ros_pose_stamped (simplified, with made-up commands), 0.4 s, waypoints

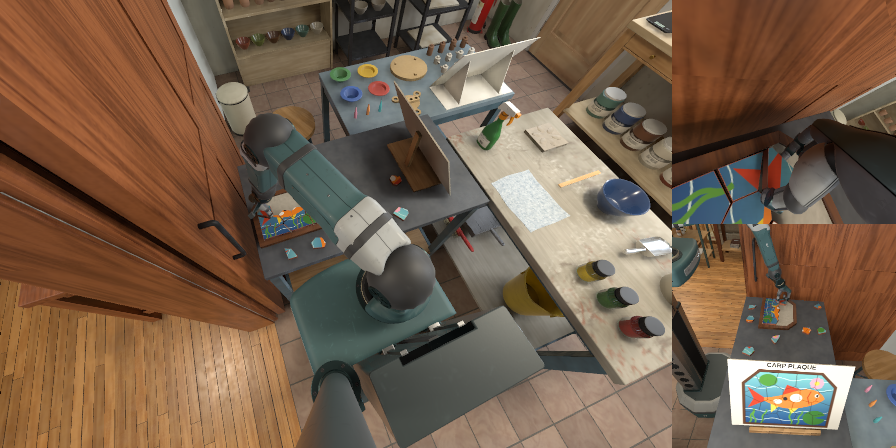R 571 209 37, -18 -12 -98, 89 41 -22, 29, tips 15 15 124, 15 76 125, 6 43 69. Base. Camera -3 149 966, 40 -17 -90, -40 -92 0
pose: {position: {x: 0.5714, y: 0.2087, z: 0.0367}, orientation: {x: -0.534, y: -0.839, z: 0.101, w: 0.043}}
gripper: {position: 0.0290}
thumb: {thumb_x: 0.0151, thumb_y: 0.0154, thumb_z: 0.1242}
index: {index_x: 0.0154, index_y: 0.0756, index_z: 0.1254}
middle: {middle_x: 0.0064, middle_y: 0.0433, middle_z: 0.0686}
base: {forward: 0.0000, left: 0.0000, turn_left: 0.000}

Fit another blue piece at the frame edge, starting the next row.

pose: {position: {x: 0.5692, y: 0.2101, z: 0.0344}, orientation: {x: -0.533, y: -0.839, z: 0.100, w: 0.045}}
gripper: {position: 0.0142}
thumb: {thumb_x: 0.0151, thumb_y: 0.0203, thumb_z: 0.1236}
index: {index_x: 0.0157, index_y: 0.0718, index_z: 0.1249}
middle: {middle_x: 0.0064, middle_y: 0.0433, middle_z: 0.0692}
